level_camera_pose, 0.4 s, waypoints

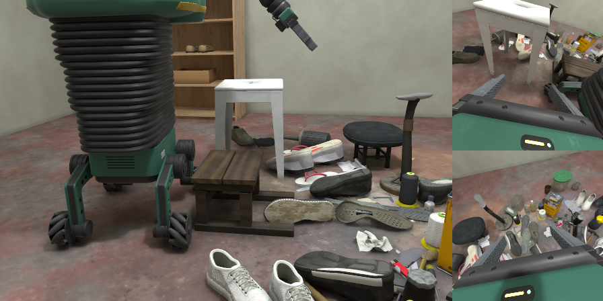R 286 46 1286, 66 75 -11, -16 0 -99, 110. L -327 296 1799, 81 58 -6, -9 1 -100, 110. Base. Camera 687, -1 30 95, 100 3 0
R572511572566575489484500401110 L418574700581558494491501400110 B500500500

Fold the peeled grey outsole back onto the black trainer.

R571511571566575489484500401110
